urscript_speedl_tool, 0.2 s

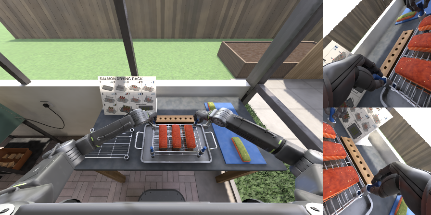R 227 574 390, -2 100 7, -42 -7 90, 7, tips 13 29 105, 20 48 105, 5 51 106, -8 36 47, -18 35 43. L -52 576 388, 4 100 7, -42 8 -91, 7, tips 13 -29 105, 20 -47 106, 5 -51 105, -9 -36 47, -18 -35 43. Base. Head 0 49. Camera 702, 0 75 66, 100 0 0

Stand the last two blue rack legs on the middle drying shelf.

speedl(in_tool([0.000, 0.000, 0.000, 0.00, 0.00, 0.00]), a=5) # right
rq_move(220) # right
set_thumb([0.000, -0.011, 0.002]) # right
set_index([0.002, 0.014, 0.002]) # right
set_middle([0.000, 0.007, 0.001]) # right
set_ring([0.000, 0.000, 0.000]) # right
set_little([0.000, 0.000, 0.000]) # right
speedl(in_tool([0.000, 0.000, 0.000, 0.00, 0.00, 0.00]), a=5) # left
rq_move(220) # left
set_thumb([0.000, 0.012, -0.001]) # left
set_index([-0.002, -0.015, 0.001]) # left
set_middle([0.000, -0.006, 0.000]) # left
set_ring([0.000, 0.000, 0.000]) # left
set_little([0.000, 0.000, 0.000]) # left
set_base([0.000, 0.000, 0.00])
set_head([0.00, 0.00])
